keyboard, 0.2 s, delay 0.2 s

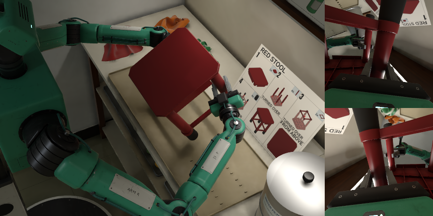R 205 1098 1171, -16 -16 97, -88 48 -6, 37. L 123 1098 1334, 69 -18 -70, 57 -47 67, 37. Base. Camera 1378, 0 73 69, 100 0 0

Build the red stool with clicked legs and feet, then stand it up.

R> d6 f31 w3 k4 j7 x10 L> d6 f31 w3 k4 j7 x36
